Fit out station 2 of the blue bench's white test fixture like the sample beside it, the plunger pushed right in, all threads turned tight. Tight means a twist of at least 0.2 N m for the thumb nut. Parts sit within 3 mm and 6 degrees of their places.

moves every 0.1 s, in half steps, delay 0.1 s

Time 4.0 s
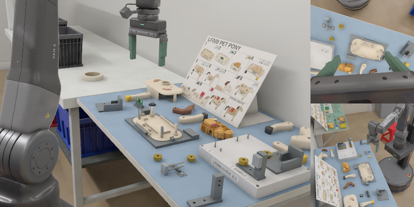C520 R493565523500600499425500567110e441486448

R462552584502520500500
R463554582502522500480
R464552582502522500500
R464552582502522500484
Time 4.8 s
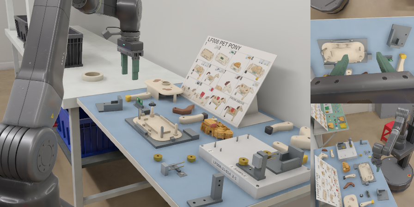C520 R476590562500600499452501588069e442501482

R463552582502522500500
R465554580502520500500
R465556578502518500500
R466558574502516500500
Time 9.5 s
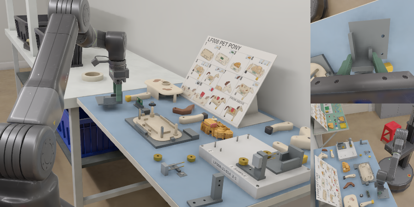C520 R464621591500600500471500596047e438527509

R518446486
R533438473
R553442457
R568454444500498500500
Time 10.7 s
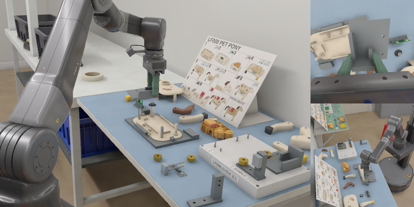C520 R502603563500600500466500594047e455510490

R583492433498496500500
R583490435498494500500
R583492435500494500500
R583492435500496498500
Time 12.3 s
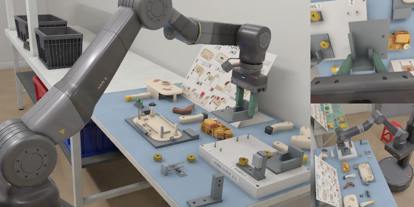C520 R574600508499600500453500588047e493517469

R540542468
R520544484
R506536493
R499526498
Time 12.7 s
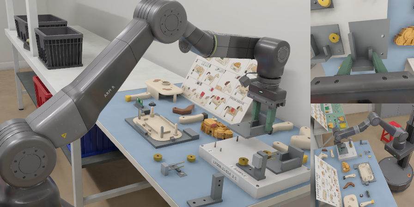C520 R584608501500600499453500588047e501524467

R496512499
R496504501
hold
hold
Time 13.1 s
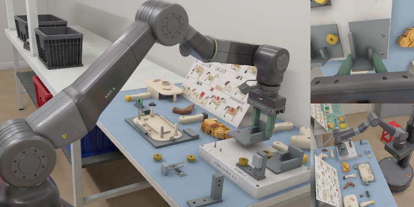C520 R584612500500600499453500588047e502525468

hold
hold
hold
R496496501
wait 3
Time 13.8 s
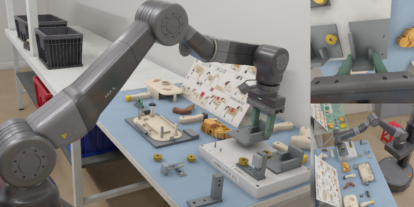C520 R584612501500600499453500588047e502525468

R498498500
R498502500
R498506500
R498510500
R498510500
R496508499
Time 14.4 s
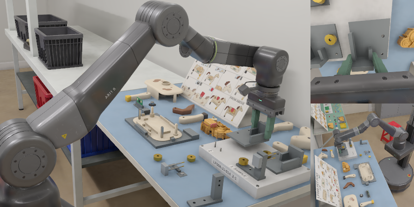C520 R584614501500600499453500588047e502526468

R496508499
R498508500
R498508500
R498508500
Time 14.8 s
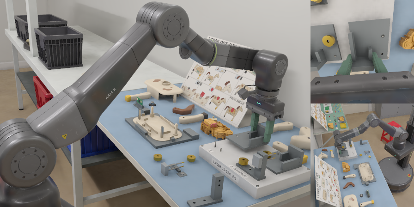C520 R584617501500600499453500588047e503527468

R498508500
R498506500
R498504500
R496502499
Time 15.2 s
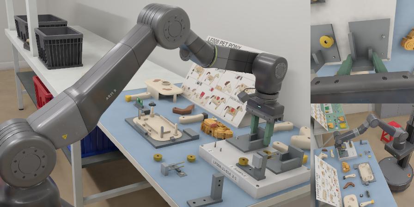C520 R584619501500600499453500588047e503527469

R496502499
hold
hold
R498498500500500500500
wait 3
R498498500500500500520
hold
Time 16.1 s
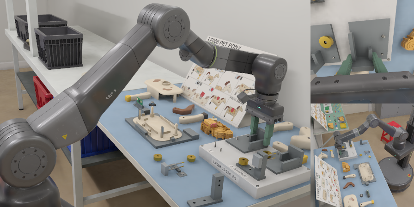C520 R584619501500600500453500588047e503527469

hold
hold
hold
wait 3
R496484499
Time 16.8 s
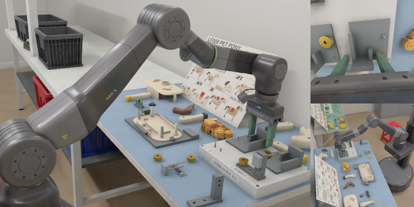C520 R584619501500600500453500588067e503527469

R496466499
R495438497
R493420494
R489410485
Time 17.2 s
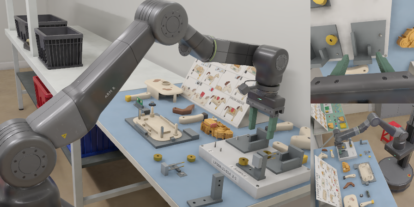C520 R583610500500600500453500588067e501525468

R483418477
R473446465
R465476455500500500490
R454496440500502500500
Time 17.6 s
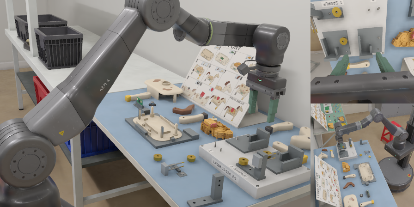C520 R579597495500600500453500588067e496516463

R443504425500506500478
R438508414500506500500
R435508411500506500492
R433510410500506500500
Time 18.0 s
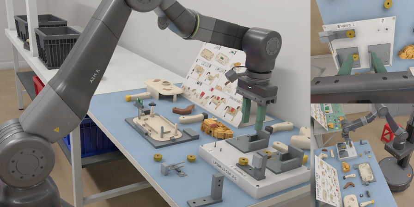C520 R568598478500600500456500590037e487505454

R433510410500506500500
R433510410500506502500
R433510410500506502500
R434510413498506500500
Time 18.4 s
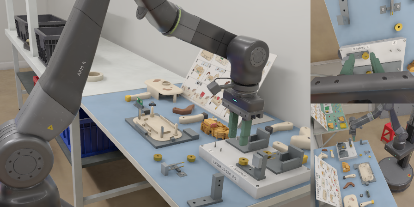C520 R554600459500600501460499592037e477495443

R437512416498504500500
R448522430
R462534450500502500500
R480538473
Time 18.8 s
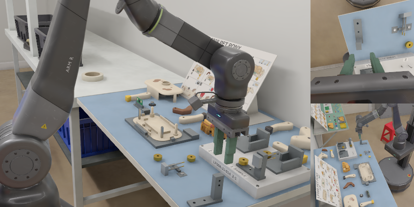C520 R542605443500600500462500593037e469490435

R490532489
R497518497
R498504500
hold
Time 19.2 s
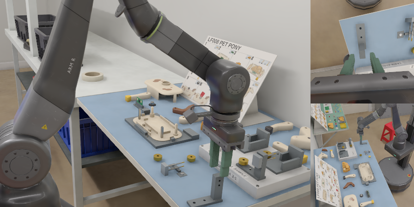C520 R540610440500600500463500593037e470491435

hold
R498510501
R498522501
R498536500
R498540500
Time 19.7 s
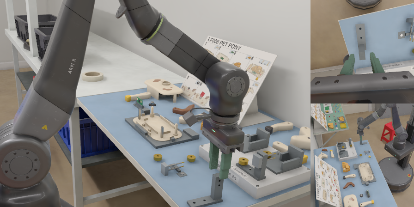C520 R540613441500600500463500593037e472491435

R498536500
R498524500
R498512500
hold
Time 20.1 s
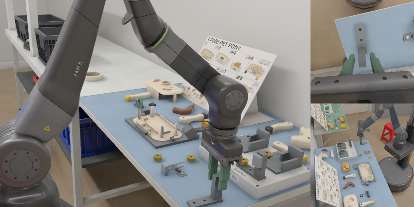C520 R540620440500600500463500593037e477494437

hold
R498498500500500500470
hold
hold
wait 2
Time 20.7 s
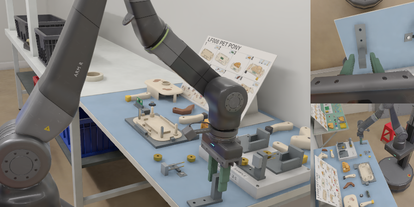C520 R540621440500600500463500593029e477494437

hold
R498496501
R498484501
R498470500
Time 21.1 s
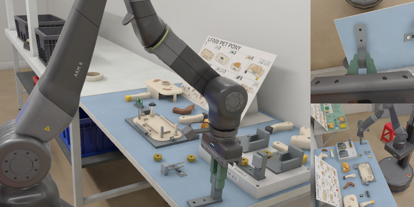C520 R540620441500600500463500593016e477494437

R498464500
R500466500
R498478500
hold
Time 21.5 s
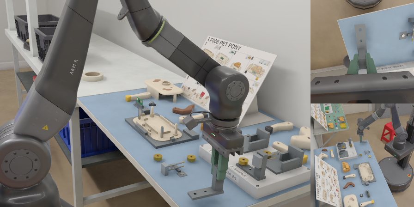C520 R540613441500600500463500593016e473492435

hold
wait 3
R500500502
hold
hold
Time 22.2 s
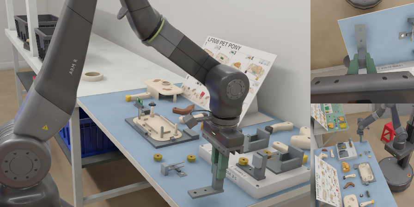C520 R540613441500600500463500593016e472492435

hold
R502492511500502500500
R506486526500510500500
R513480542500530500500
R517476551500548500500
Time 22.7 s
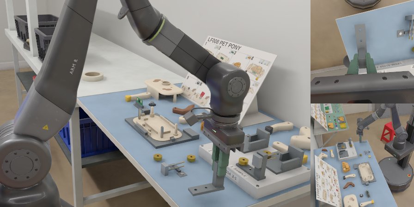C520 R542612444500600500468500595016e472492437

R518474555500562500500
R518472555500570500500
R516472553500572500500
R516474553500572500500
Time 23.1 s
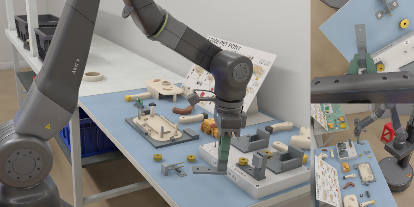C520 R545607455500600500508500600016e472493440

R518476554502574499500
R518476554502574499500
R518478555500574500500
R518482555500570500500
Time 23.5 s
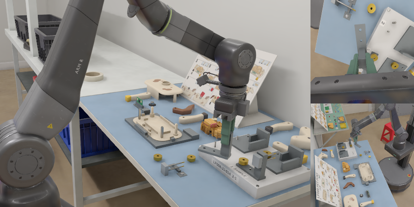C520 R549602466500600500558500581016e474494445

R518490555500556500500
R517498551500540498500
R513510542500522498500
R509518531
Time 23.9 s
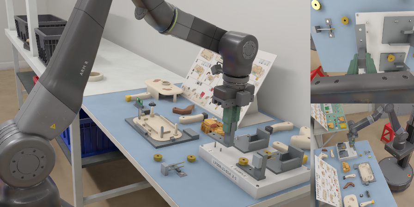C520 R554600478500600499587500550016e477497450

R504524517502500500500
R500522508
R498512501
hold
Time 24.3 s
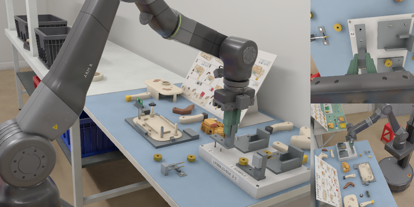C520 R555605483500600500588500547016e480500454

hold
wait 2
R499502498
R499506498
R498508500
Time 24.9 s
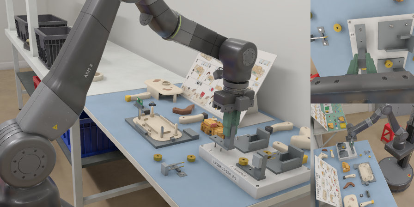C520 R555606482500600500588500547016e480500454

R498508500
R498510500
R498510500
R498510500
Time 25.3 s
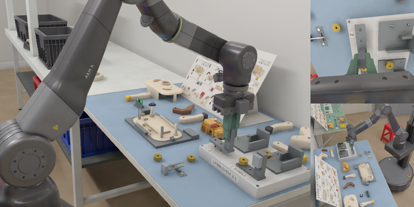C520 R555608482500600500588500547016e481501455

R498508500
R498508500
R498510500
R498508500
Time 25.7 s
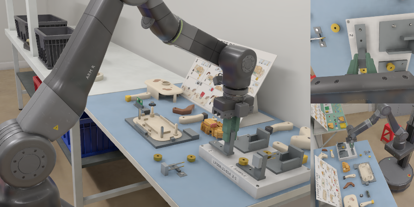C520 R555610482500600500588500547016e482502455

R498506500
R498504500
R498504500
hold
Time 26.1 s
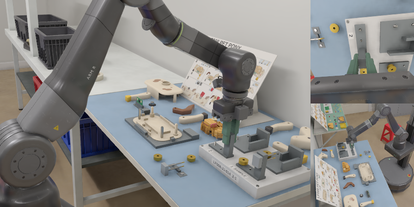C520 R555612482500600500588500547016e482502455

hold
R498498500
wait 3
R498498500500500500520
hold
hold
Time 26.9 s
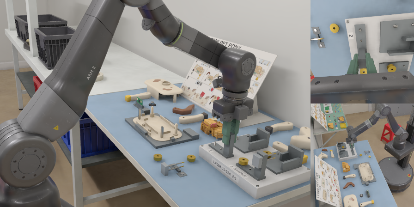C520 R555612482500600500588500547019e482502455

hold
hold
hold
R498488500
R496472499
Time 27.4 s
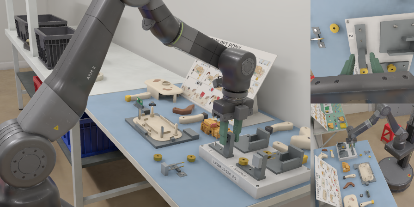C520 R555611483500600500588500547036e482502455

R494450499
R492438500500500498503
R485440503
R478454505500494500504
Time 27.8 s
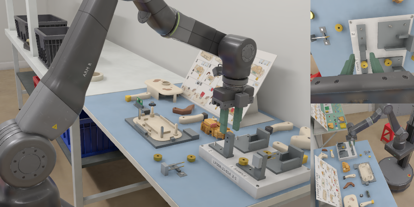C520 R554601483501600500588499547036e478499453

R472480506500480500500
R466506506498462501506
R465522508498444501500
R467526509500432500500
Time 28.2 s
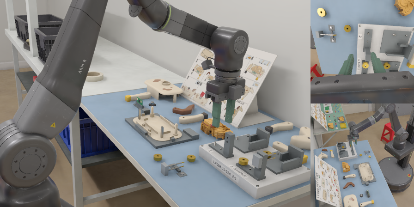C520 R548599484500600499577500564042e473496452

R466526504500428500500
R466526504500428500500
R468526507500428500500
R468526507500426500500
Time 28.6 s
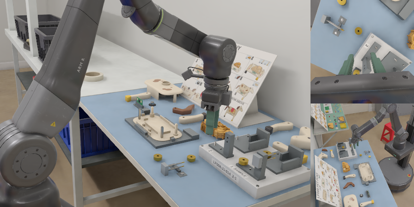C520 R542605486501600500534500594042e471495453

R468526507500426500500
R468526507500426500500
R468526505500426502500
R470530505500430502500
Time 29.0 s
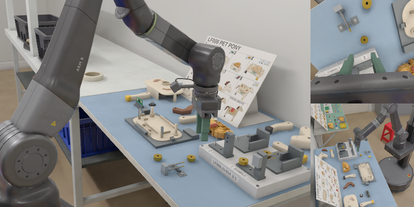C520 R534612488500600500473500596042e469495455

R472540504500442500500
R476548505500456500500
R485544503500474500500
R492532500
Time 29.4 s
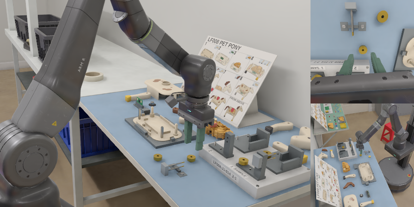C520 R530620489500600499443501582042e470497458

R496514499
R498504500
hold
hold
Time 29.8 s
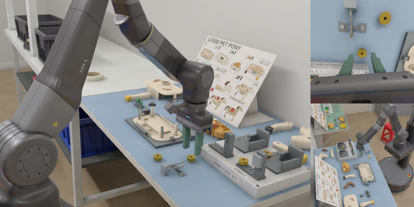C520 R529623489500600499442501581042e472498459

hold
hold
R499498498
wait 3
R500512498
R500526498
R499532498
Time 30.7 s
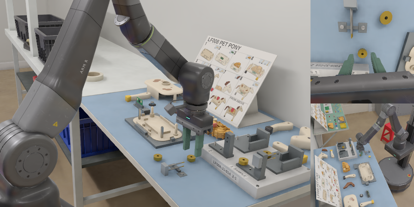C520 R530626488500600499442500582042e473499461

R496528499
R498516500
R498504500
hold
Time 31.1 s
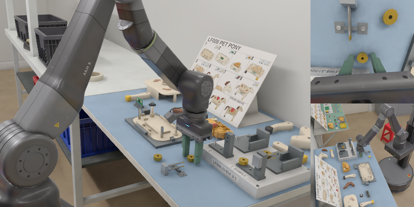C520 R530630488500600499442500582042e475501462

R498498500502500500476
hold
hold
hold
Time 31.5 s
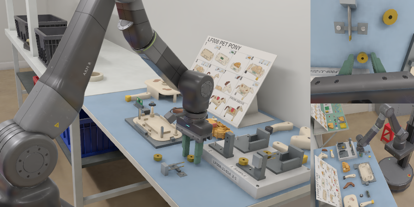C520 R529630488500600500442500582026e475501462

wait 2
R499496498500500500491
R499484498
R498470500
R498464500
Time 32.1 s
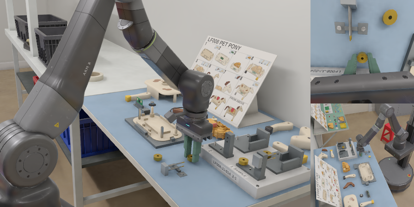C520 R530628488500600500442500582025e474500461

R498466500
R500478500
hold
hold
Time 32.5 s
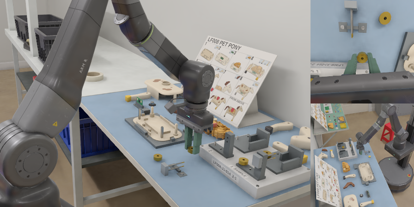C520 R530622488500600500442500582025e472498459

hold
R500484500
R506468501
R517456506500498500500
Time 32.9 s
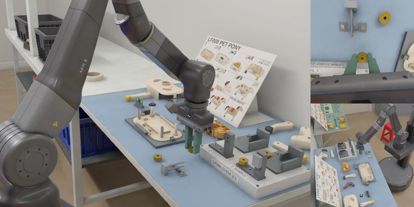C520 R530622489500600500442500582025e471498459

R528456513500492500500
R539462519500468500500
R544472523500444500500
R544480521500430498500
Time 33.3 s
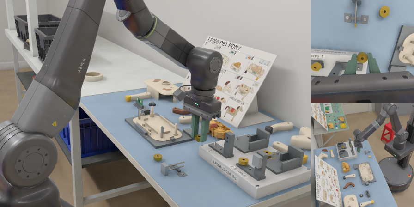C520 R536613491499600500434500575025e471497457

R543486518500424498500
R541488518500422498500
R539492519500420500500
R539494519500420500500
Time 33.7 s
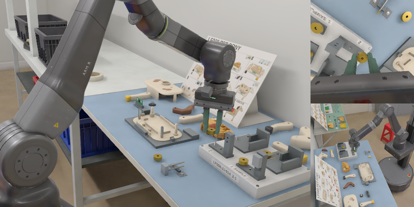C520 R545610496500600500404500530025e476501460

R541494520500422498500
R541496520500422498500
R541498520500422500500
R543500520500422500500
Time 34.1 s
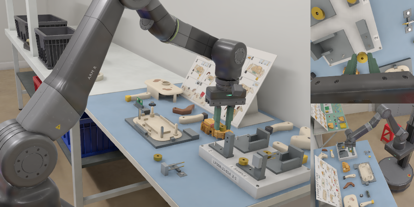C520 R554609500500600500404500472025e482505463

R543502520500424498500
R543510520500442498500
R539518519500464500500
R528524513500484500500
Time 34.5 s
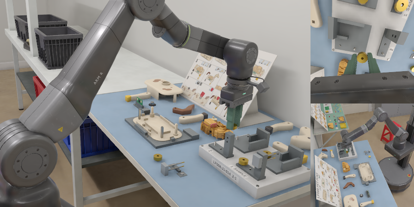C520 R565611505500600500433500426025e490514468

R513522507
R501512502
hold
R498498500
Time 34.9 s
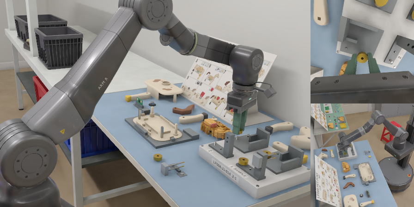C520 R568615507500600500436500423025e492517470

hold
hold
R498502500
R498508500
R498510500
